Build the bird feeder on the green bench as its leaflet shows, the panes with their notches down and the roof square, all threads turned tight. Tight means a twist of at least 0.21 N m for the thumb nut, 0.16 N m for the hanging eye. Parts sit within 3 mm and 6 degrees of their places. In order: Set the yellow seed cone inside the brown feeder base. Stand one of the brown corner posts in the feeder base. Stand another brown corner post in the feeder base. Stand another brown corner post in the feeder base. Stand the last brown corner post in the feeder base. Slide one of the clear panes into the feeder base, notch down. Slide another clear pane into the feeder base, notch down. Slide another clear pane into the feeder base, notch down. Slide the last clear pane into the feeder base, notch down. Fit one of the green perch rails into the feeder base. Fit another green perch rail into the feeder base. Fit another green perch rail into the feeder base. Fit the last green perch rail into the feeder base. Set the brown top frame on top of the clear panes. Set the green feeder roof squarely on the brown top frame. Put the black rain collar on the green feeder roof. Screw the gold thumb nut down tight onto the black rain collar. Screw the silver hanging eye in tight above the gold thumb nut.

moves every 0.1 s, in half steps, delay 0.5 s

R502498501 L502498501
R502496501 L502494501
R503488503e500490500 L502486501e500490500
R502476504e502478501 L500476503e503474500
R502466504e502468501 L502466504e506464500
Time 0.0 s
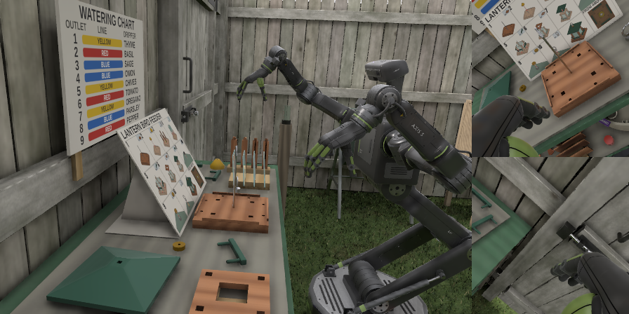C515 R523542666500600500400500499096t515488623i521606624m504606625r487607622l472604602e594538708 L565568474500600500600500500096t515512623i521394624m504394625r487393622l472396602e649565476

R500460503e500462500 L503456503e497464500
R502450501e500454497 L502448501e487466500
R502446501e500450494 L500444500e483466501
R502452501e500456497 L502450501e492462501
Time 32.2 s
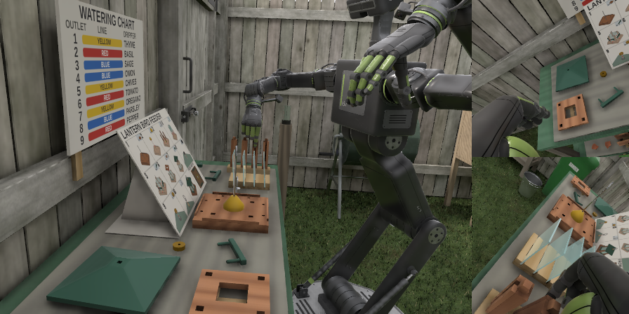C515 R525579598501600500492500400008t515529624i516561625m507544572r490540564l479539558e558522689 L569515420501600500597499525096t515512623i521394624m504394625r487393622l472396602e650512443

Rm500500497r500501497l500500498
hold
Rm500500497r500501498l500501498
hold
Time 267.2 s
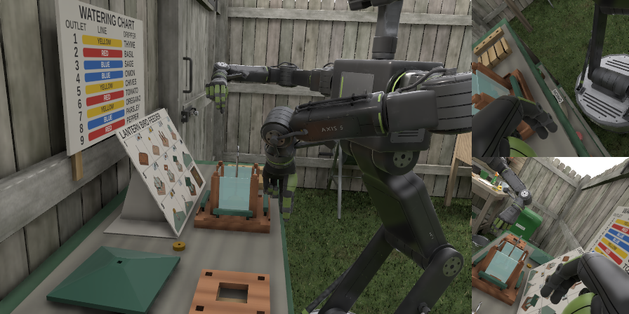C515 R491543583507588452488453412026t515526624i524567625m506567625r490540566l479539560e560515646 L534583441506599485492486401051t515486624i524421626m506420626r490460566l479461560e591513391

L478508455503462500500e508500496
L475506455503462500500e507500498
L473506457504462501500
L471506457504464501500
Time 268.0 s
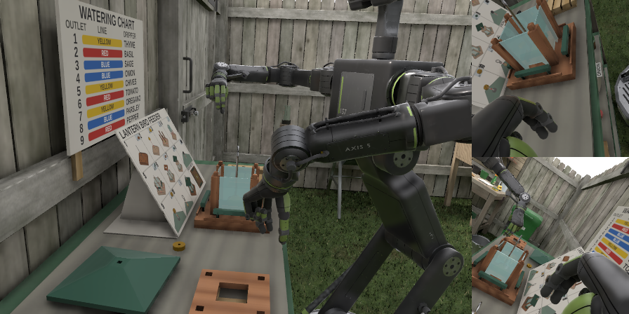C515 R491544583507588452488453412026t515526624i524567625m506567625r490540566l479539560e560515646 L525587423514599496544490411051t515486624i524421626m506420626r490460566l479461560e597515390

L461506459503462503500
L462508458503462503500e481502505
L459506458502462504500e479498506
L459504458502462504500
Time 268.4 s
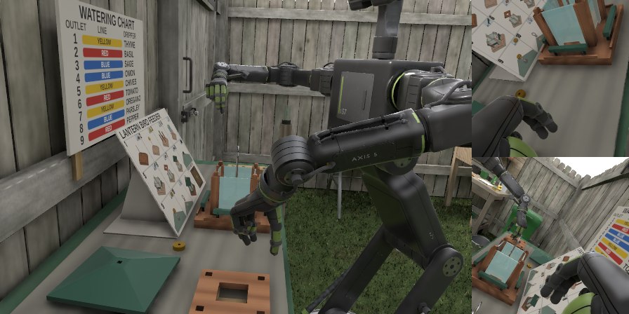C515 R491543583507588452488453412026t515526624i524567625m506567625r490540566l479539560e560515646 L517589414513599503567493426051t515486624i524421626m506420626r490460566l479461560e597517390

L461506459503464503500
L462508458503464503500
L461506459503464503500
L469504466502470501500
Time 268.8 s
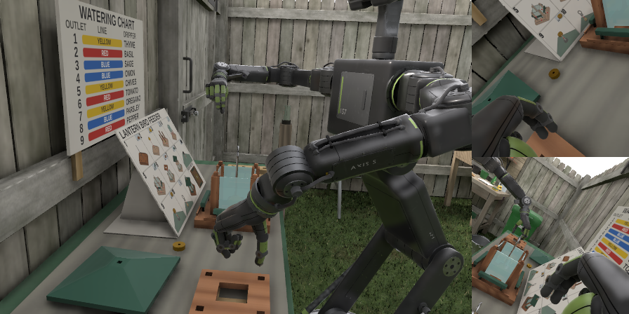C515 R491544583507588452488453412026t515526624i524567625m506567625r490540566l479539560e560515646 L508591405511599509585496448051t515486624i524421626m506420626r490460566l479461560e594518391

L478502476500478503500
L489500488499488502500
hold
hold
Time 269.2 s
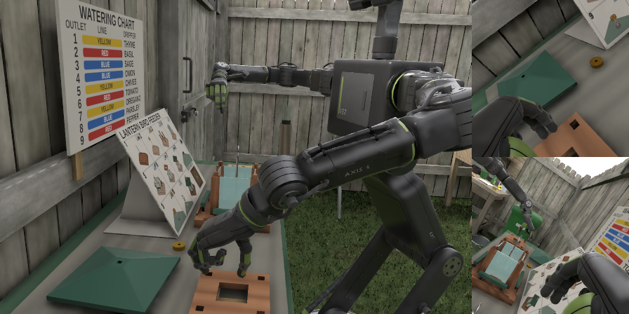C515 R491544583507588452488453412026t515526624i524567625m506567625r490540566l479539560e560515646 L499593397506599514597498474051t515486624i524421626m506420626r490460566l479461560e589519392

hold
hold
hold
hold
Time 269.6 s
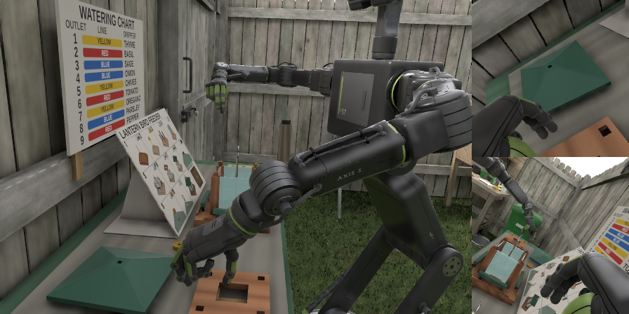C515 R491544583507588452488453412026t515526624i524567625m506567625r490540566l479539560e560515646 L493594391503599516600499491051t515486624i524421626m506420626r490460566l479461560e585520394

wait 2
L499520504502498501500
L496542505
L497546503
L499536502
L502520501
L503504500
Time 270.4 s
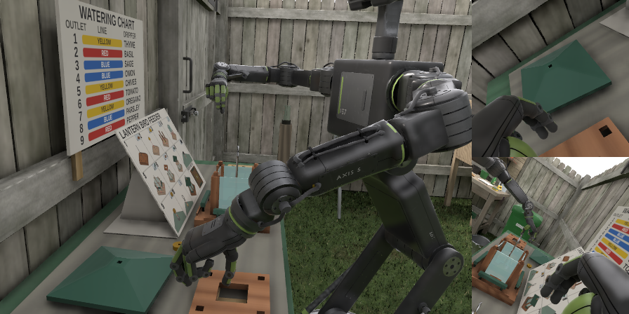C515 R491543583507588452488453412026t515526624i524567625m506567625r490540566l479539560e560515646 L493594391502599515600499491051t515486624i524421626m506420626r490460566l479461560e585520394

hold
Lt500494500i500505500m500505500
hold
Lt500495500i500506500m500505500
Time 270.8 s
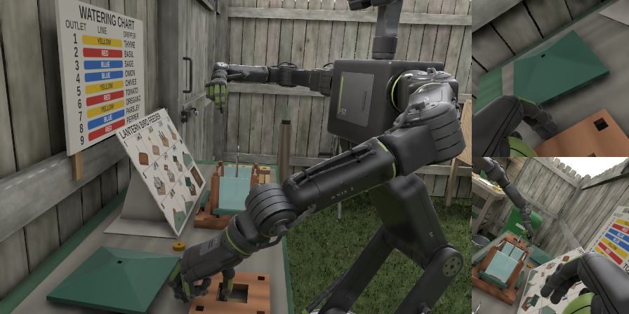C515 R491544583507588452488453412026t515526624i524567625m506567625r490540566l479539560e560515646 L492603392502599516600499492051t515486624i524421626m506420626r490460566l479461560e583526396

Lt500496500i500506500m500505500
Lt500496500i500506500m500505500
Lt500501500i500501500m500506500
Lt501494499i500504499m500503499
Lt501483496i499508498m500506497r500499498l500500498
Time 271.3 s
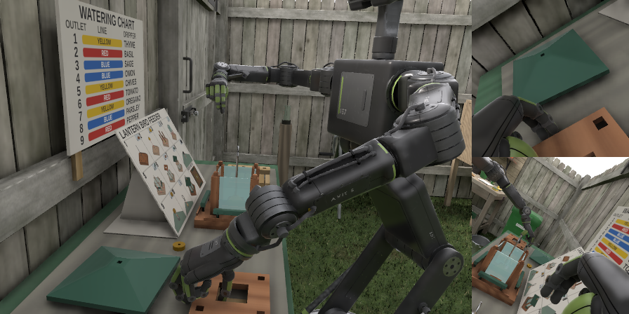C515 R491543583507588452488453412026t515526624i524567625m506567625r490540566l479539560e560515646 L492604392502599516600500492043t515482625i524424626m506424626r490460566l479461560e583526396

Lt502473493i499512497m500509496r500500497l501500497
Lt502473493i499512497m500511496r500500497
Lt503473493i498514497m500513496r500500497l501499497
Lr500500497
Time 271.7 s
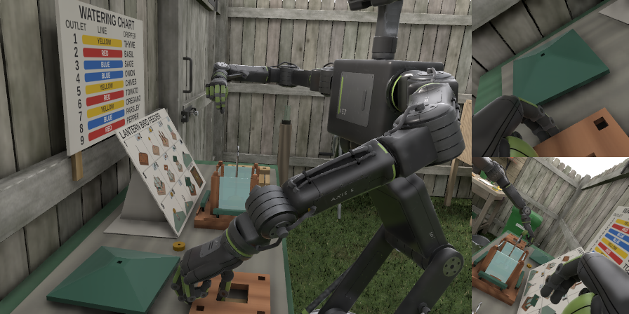C515 R491544583507588452488453412026t515526624i524567625m506567625r490540566l479539560e560515646 L492604392502599516600500492038t515482625i524429626m506429626r490460566l479461560e583526396

Lr500500497l500500498
Li499514496r500500497l500500498
hold
Lm499512496r500499498l500499498
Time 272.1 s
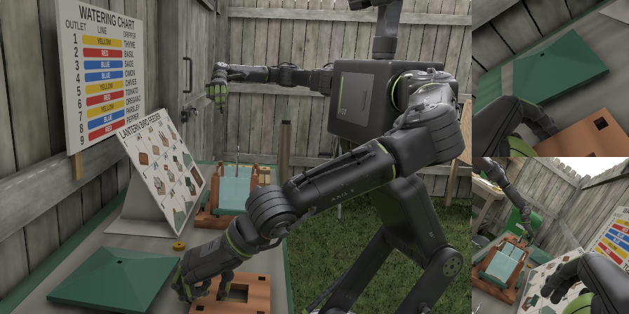C515 R491543583507588452488453412026t515526624i524567625m506567625r490540566l479539560e560515646 L492604392502599516600500492034t515479624i524430625m507429625r490460563l479461557e583526396

hold
hold
L502472501r499499499l500499499e503480497
L502444501e506462492
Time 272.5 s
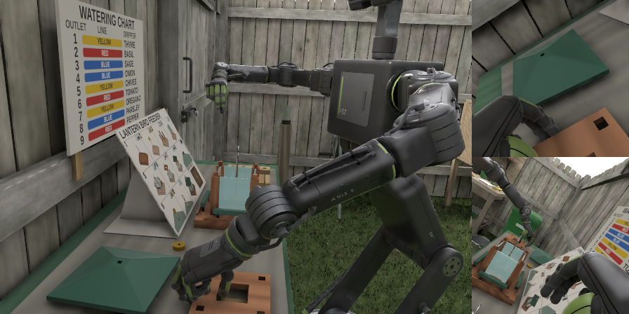C515 R491543583507588452488453412026t515526624i524567625m506567625r490540566l479539560e560515646 L492604392502599516600500492034t515479624i524430626m507430625r490460559l479460553e583526396

L503416500e512450489
L504400501t503473492r500499499l500500499
L502390501
L502388501
L502390504e511450499
L502392510
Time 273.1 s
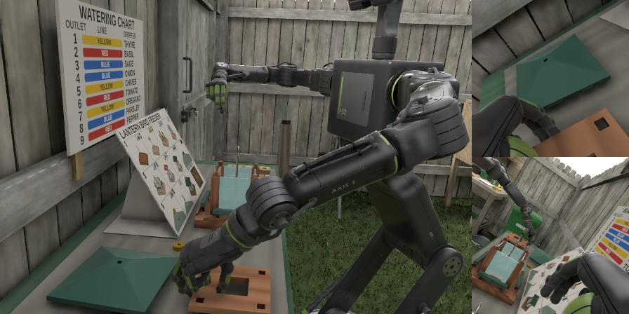C515 R491543583507588452488453412026t515526624i524567625m506567625r490540566l479539560e560515646 L492596392502599516600500492034t515479624i524430625m507429625r490458557l478458552e585519394

L502398528501502498500
L503410549
L502438575e506462505
L503464596e502464507
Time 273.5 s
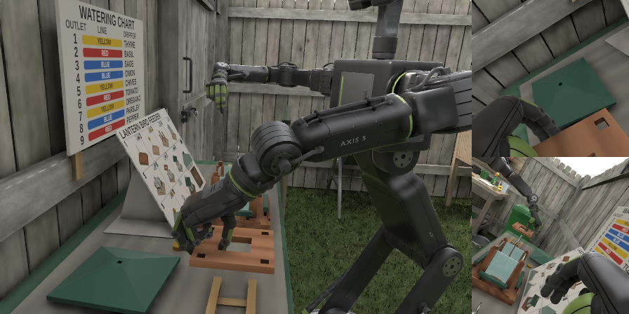C515 R491543583507588452488453412026t515526624i524567625m506567625r490540566l479539560e560515646 L492576392501599516600500492034t515479624i524430625m507429625r490458556l478458551e588511393

L502484606e498470509
L502494606e488476511
L502498606e483476514
L504496608e476470519
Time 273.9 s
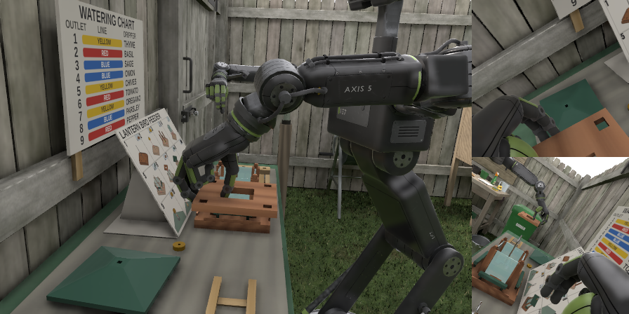C515 R491543583507588452488453412026t515526624i524567625m506567625r490540566l479539560e560515646 L492554398502599516600499491034t515479624i524430625m507429625r490458556l478458551e591502393

L504496608e471470522
L504496608e467468527
L504498605e459470533
L504498608e454470540
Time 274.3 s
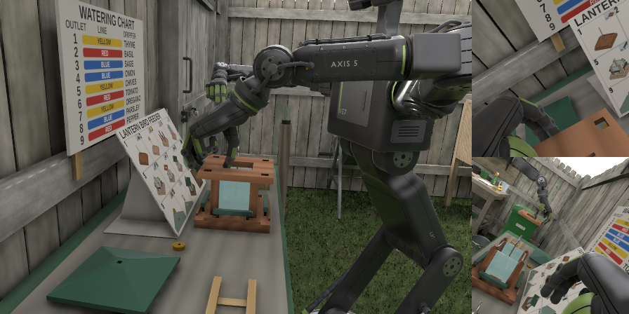C515 R491544583507588452488453412026t515526624i524567625m506567625r490540566l479539560e560515646 L492550423502599515600499491034t515479624i524430625m507429625r490458556l478458551e589493395

L504498608e453466547
L505496606e452468551
L505496606e449474554
L504498605e450476560
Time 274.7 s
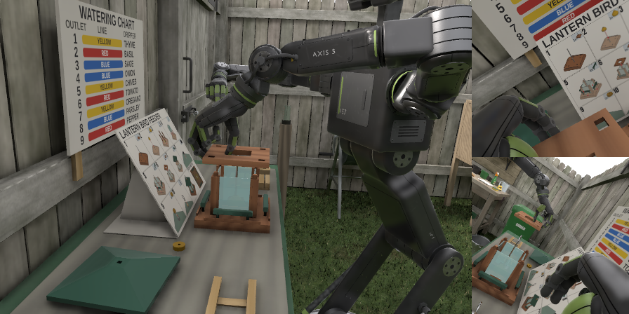C515 R491544583507588452488453412026t515526624i524567625m506567625r490540566l479539560e560515646 L493550446502599515600499491034t515479624i524430625m507429625r490458556l478458551e582486401

L503508599e450482563
L503518583
L503540549
L503560515
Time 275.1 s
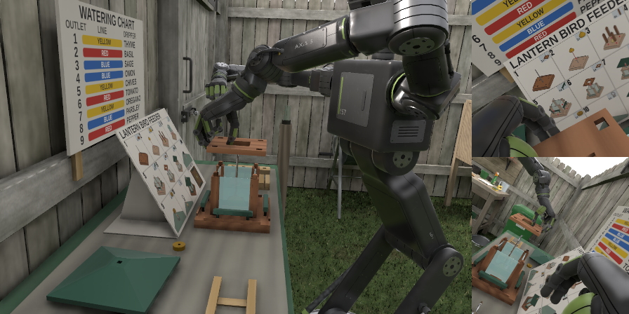C515 R491544583507588452488453412026t515526624i524567625m506567625r490540566l479539560e560515646 L494550470502599515600499491034t515479624i524430625m507429625r490458556l478458551e572479412

L504564498
L504554495e481528505
L504530498
hold
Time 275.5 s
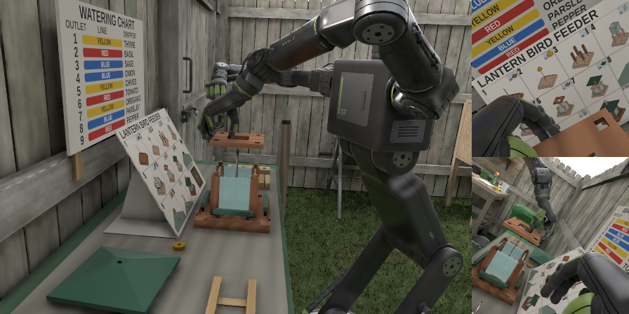C515 R491544583507588452488453412026t515526624i524567625m506567625r490540566l479539560e560515646 L494552489502599516600499491034t515479624i524430625m507429625r490458556l478458551e564477422

hold
hold
hold
hold
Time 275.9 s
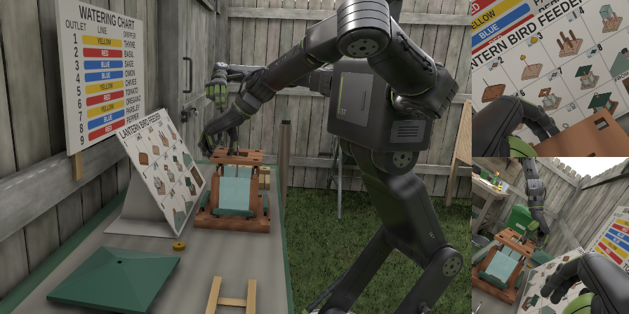C515 R491543583507588453488453412026t515526624i524567625m506567625r490540566l479539560e560515646 L494565491502599516600499491034t515479624i524430625m507429625r490458556l478458551e559483423

L501498496
L501498496
hold
hold
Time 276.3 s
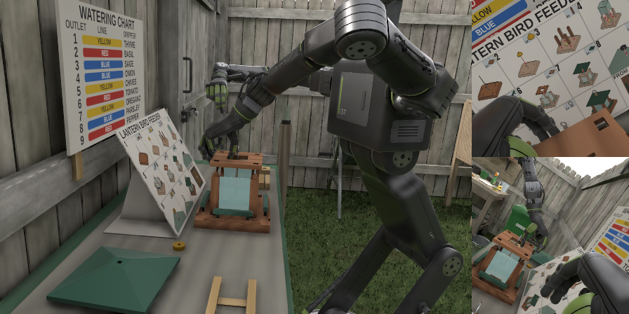C515 R491544583507588452488453412026t515526624i524567625m506567625r490540566l479539560e560515646 L494566491502599516600499491034t515479624i524430625m507429625r490458556l478458551e558484424

L503504497
L501512496
L501516496501498498500
L503514497
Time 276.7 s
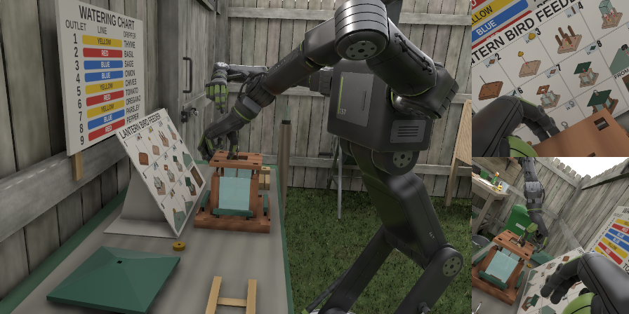C515 R491544583507588452488453412026t515526624i524567625m506567625r490540566l479539560e560515646 L494566490502599516600499491034t515479624i524430625m507429625r490458556l478458551e559484423

L503508497
hold
hold
hold
hold
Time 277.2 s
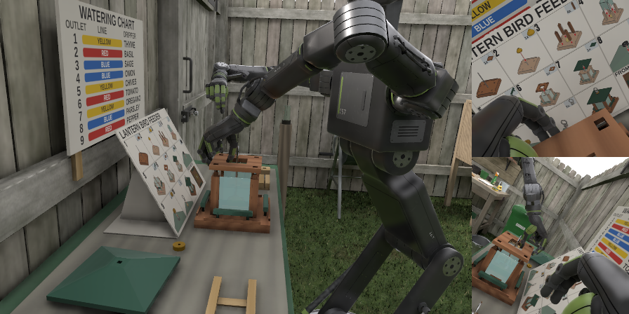C515 R491544583507588452488453412026t515526624i524567625m506567625r490540566l479539560e560515646 L494569490503599517600499492034t515479624i524430625m507429625r490458556l478458551e558486423

hold
L503496500
Lt504473492r500499500
hold
L503498500
hold
L503498500
L503500500503502500500
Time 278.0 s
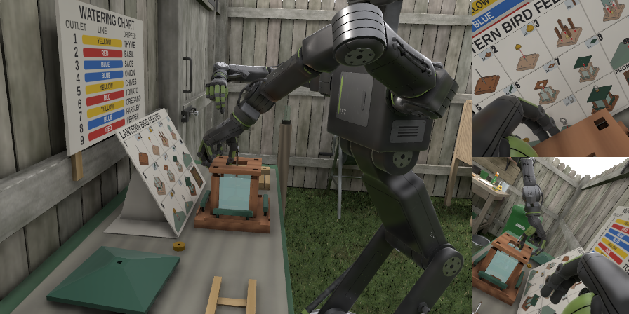C515 R491544583507588452488453412026t515526624i524567625m506567625r490540566l479539560e560515646 L494570490503599517600499492034t515479624i524430625m507429625r490458556l478458551e558487423

L503502500
L504508498503502500500
L503512500
hold
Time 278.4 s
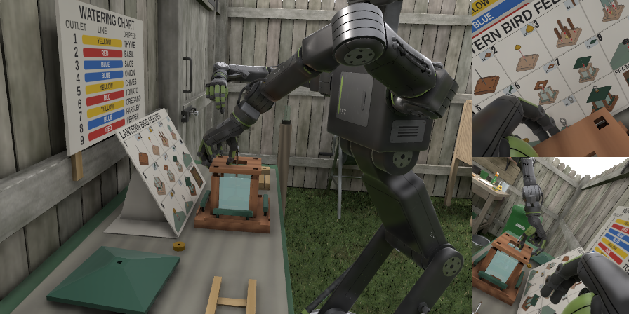C515 R491544583507588452488453412026t515526624i524567625m506567625r490540566l479539560e560515646 L494570490503599517600499492034t516479624i524430626m507429625r490457556l478458551e557487423

hold
L504498498
L504498498
hold
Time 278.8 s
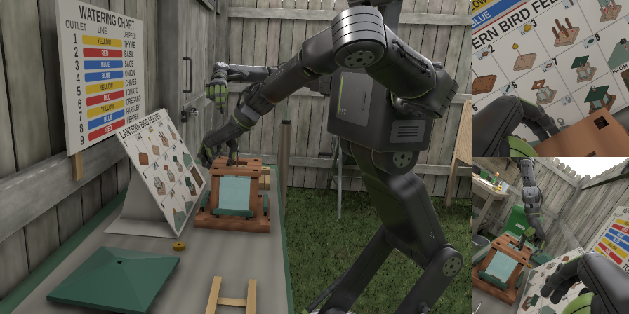C515 R491544583507588452488453412026t515526624i524567625m506567625r490540566l479539560e560515646 L494571490503598518600499490034t516479624i524430626m507429625r490457556l478458551e557488422

hold
L506502500501500498500
L510506498
L513508497503502497500
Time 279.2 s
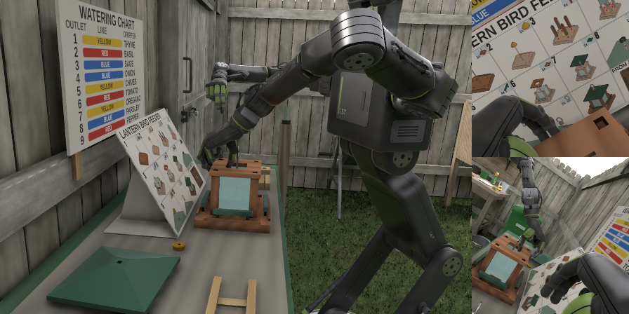C515 R491544583507588452488453412026t515526624i524567625m506567625r490540566l479539560e560515646 L494572490503598518600499490034t516479624i524430626m507429625r490457556l478458551e557489422

L510508498504502498500t501480495i498511497m499509497
L508508499t500493499i499504499m500503499
L508508499t500501500i500499500m500499500
L507508498500500497500t500503500i501497500m500497500
Lt500505500i500495500m500495500
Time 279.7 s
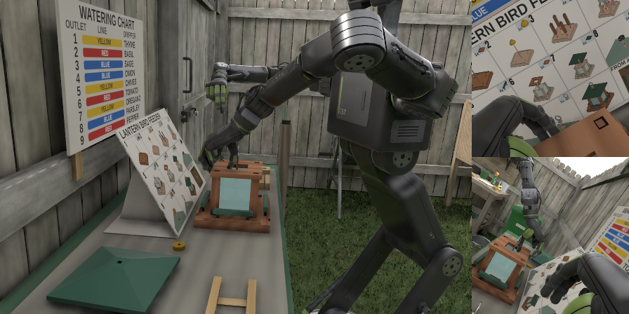C515 R491544583507588452488453412026t515526624i524567625m506567625r490540566l479539560e560515646 L495573490504598519599498490034t516479624i524430625m507430625r490457556l478458551e557490422

Lt500507500i500492500m500492500r500502503l500502504
Lt500504500m500494500r500503504l500501503
Lt499502500i500497500m500498500r500502507l501502506
Lt499500500l501501504
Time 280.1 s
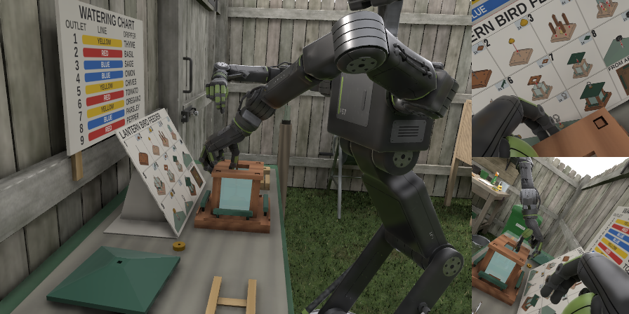C515 R491544583507588452488453412026t515526624i524567625m506567625r490540566l479539560e560515646 L496574490505598521599497489039t516481624i524427625m506427625r490457556l478458551e558491421

Li500501500r500500504l500500503
Lt500499500r500500502l500500502
Lr500500502
hold
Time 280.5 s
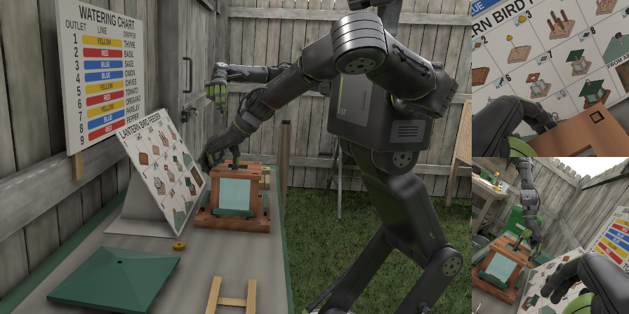C515 R491544583507588452488453412026t515526624i524567625m506567625r490540566l479539560e560515646 L496574490505598520599497489051t516486624i524420625m506420625r490460561l478460555e557491421

Ll501500501
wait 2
L503470500e506476505
L503440500e516456506
L504418501e523448504
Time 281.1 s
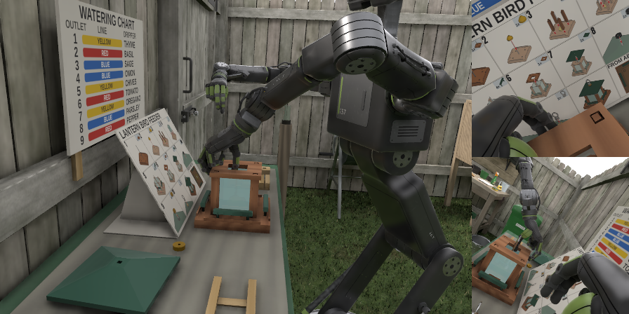C515 R491544583507588452488453412026t515526624i524567625m506567625r490540566l479539560e560515646 L496574490505598520599497489050t515486624i524421625m506421625r490460566l479461559e557491421

L506412500e526452501
L504420498e524460499
L503440497e517474501
L501466498
hold
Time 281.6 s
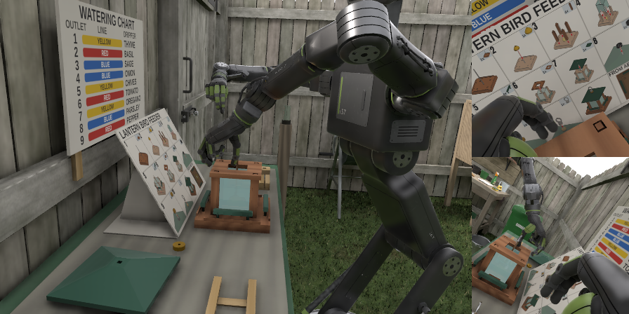C515 R491544583507588452488453412026t515526624i524567625m506567625r490540566l479539560e560515646 L496566490505598520599497489050t515486624i524421625m506421625r490460566l479461559e559486421

hold
hold
hold
L504496498t500503501i499496501m500504498
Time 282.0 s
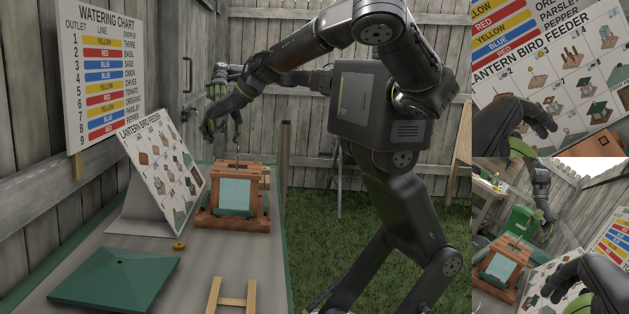C515 R491544583507588452488453412026t515526624i524567625m506567625r490540566l479539560e560515646 L496551490505598520599497490050t515486624i524421625m506421625r490460566l479461559e565477421

Lt500511501i496487501m499518489
Lt500519500i495480500m499530471
Lt500521498i494480497m500528459
Lt500515498i494488497m501514466
Lt500508498m501505481
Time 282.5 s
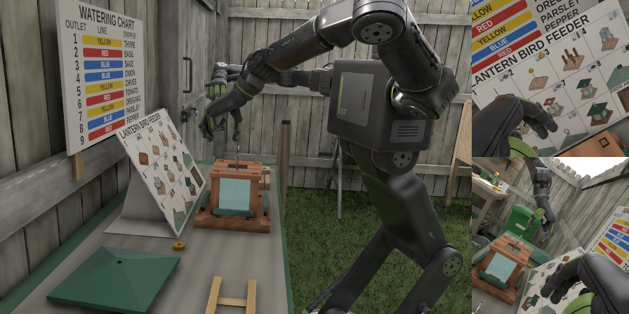C515 R491544583507588452488453412026t515526624i524567625m506567625r490540566l479539560e560515646 L496551490505598520599497489050t515486625i524420626m506421625r490460566l479461559e565477421

Lt500503499m500501492
hold
hold
Rt500496501i500506502m500496498
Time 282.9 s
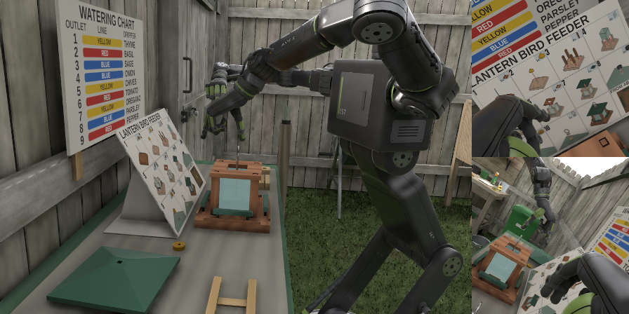C515 R491544583507588452488453412026t515526624i524567625m506567625r490540566l479539560e560515646 L496551490505598520599497489068t515509624i517398625m506455582r490460566l479461559e565477421

Rt500484502i498518503m499484486
Rt500472501i495528501m499477469
Rt500469498i495529497m500482457
Rt500477496i494519495m501494468
Rt500488497m501500484
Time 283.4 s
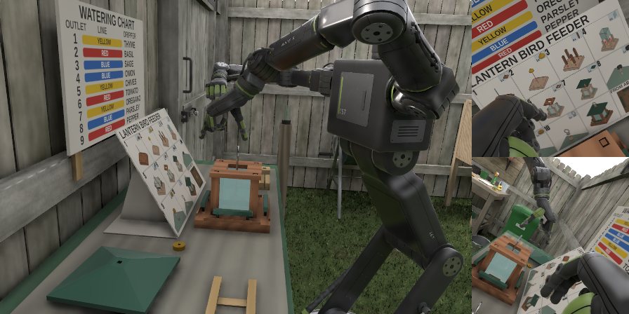C515 R491544583507588452488453412026t515526624i524567625m506567625r490540566l479539560e560515646 L496551490505598520599497489072t515512623i515395624m506456574r490460566l479461559e565477421

Rm501501494
hold
Rm500500499
L514498502
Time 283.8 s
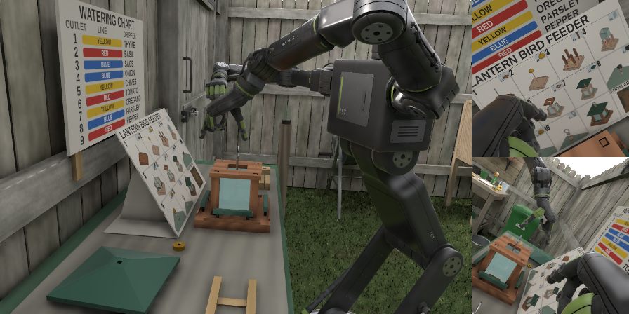C515 R491544583507588452488453412061t515495625i519600626m505543584r490540566l479539560e560515646 L496551490505598520599497489072t515512623i515395624m506456574r490460566l479461559e565477421

L544500510
L564498517
L567498517e517480499
L555498515
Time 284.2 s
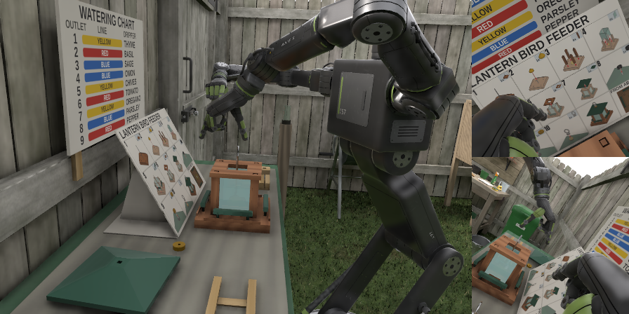C515 R491544583507588452488453412070t515488623i516601625m506544574r490540566l479539560e560515646 L496551490505598520599497489072t515512623i515395624m506456574r490460566l479461559e565477421

L529498506
hold
L501500498
hold
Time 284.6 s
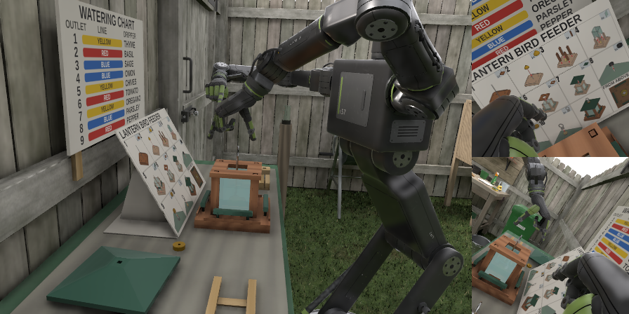C515 R491544583507588452488453412070t515488623i516601625m506544574r490540566l479539560e560515646 L503551492505598520599497490072t515512623i515395624m506456574r490460566l479461559e567475420

hold
hold
B501504496
B502513487
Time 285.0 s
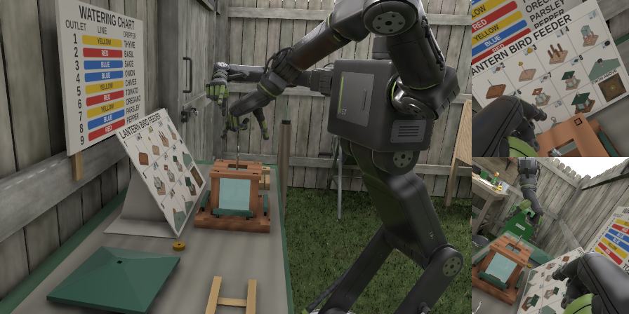C515 R491544583507588452488453412070t515488623i516601625m506544574r490540566l479539560e560515646 L510551494505598520599497490072t515512623i515395624m506456574r490460566l479461559e569473420

L502498494 B505527475
B508539464
B511549455
B512556448
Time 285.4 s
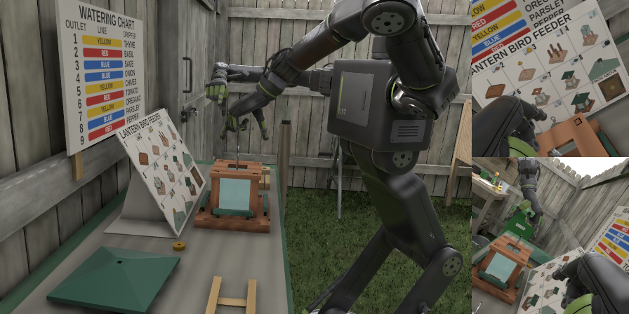C515 R491544583507588452488453412070t515488623i516601625m506544574r490540566l479539560e560515645 L510551495505598520599497489072t515512623i515395624m506456574r490460566l479461559e569473420

B513561444
B513560444
B513558446
B512551452
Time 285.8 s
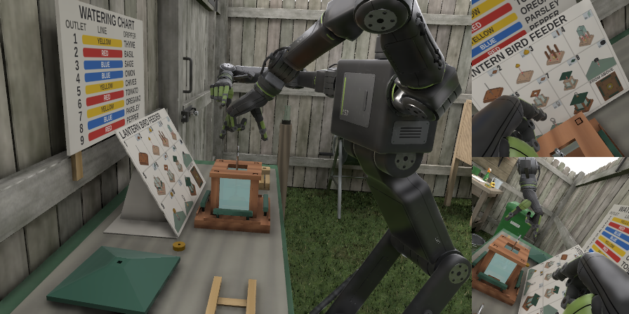C515 R496544582504588452482453414070t515488623i516601625m506544574r490540566l479539560e569515638 L509551492507598519598497483072t515512623i515395624m506456574r490460566l479461559e563473412

B510543459
B506532470
B503519482
B501509492
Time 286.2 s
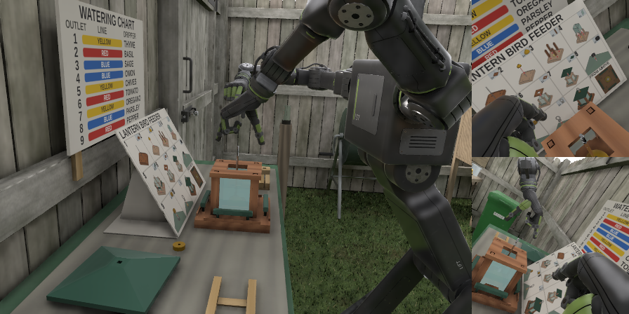C515 R510543571495588452467453418070t515488623i516601625m506544574r490540566l479539560e593515613 L506551481510598518594497465072t515512623i515395624m506456574r490460566l479461559e542473393

B499509491
B496520481
B494533468
B492545458
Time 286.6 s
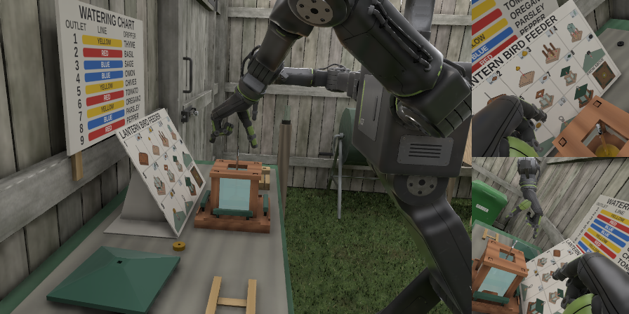C515 R516543565490588453458454422070t515488623i516601625m506544574r490540566l479539560e602515601 L502551475512598517589497455072t515512623i515395624m506456574r490460566l479461559e532473387

L502496478503500500500 B491554451
B490560446
B490562443
B491559445
